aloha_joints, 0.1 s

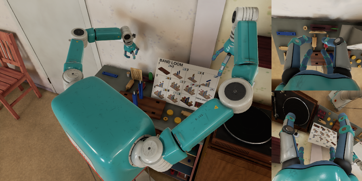R joints 114 49 -74 54 108 -115 -55, 525 -247 554, 0 0 -100, 1 100 0, 126, tips 0 -73 123, 72 0 123, 0 72 123, -72 0 123. L joints 83 72 -87 83 -90 69 8, 560 434 262, 23 10 -97, 91 -38 18, 39, tips 0 27 123, 26 0 123, 0 -26 123, -27 0 123. Torso joints 520. Base. Camera -191 -486 1125, 44 54 -72, 72 -69 -8
[1.450, 1.262, -1.522, 1.454, -1.572, 1.205, 0.138, 0.31, 0.000, 0.027, 0.123, 0.026, 0.000, 0.123, 0.000, -0.026, 0.123, -0.027, 0.000, 0.123, 1.982, 0.847, -1.295, 0.950, 1.882, -2.006, -0.959, 1.00, 0.000, -0.073, 0.123, 0.072, 0.000, 0.123, 0.000, 0.072, 0.123, -0.072, 0.000, 0.123, 0.520, 0.000, 0.000, 0.000]

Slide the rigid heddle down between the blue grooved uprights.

[1.419, 1.252, -1.523, 1.459, -1.612, 1.163, -0.273, 0.32, 0.000, 0.027, 0.123, 0.027, 0.000, 0.123, 0.000, -0.027, 0.123, -0.026, 0.000, 0.123, 1.983, 0.847, -1.295, 0.948, 1.882, -2.007, -0.959, 1.00, 0.000, -0.073, 0.123, 0.072, 0.000, 0.123, 0.000, 0.072, 0.123, -0.072, 0.000, 0.123, 0.520, 0.000, 0.000, 0.000]
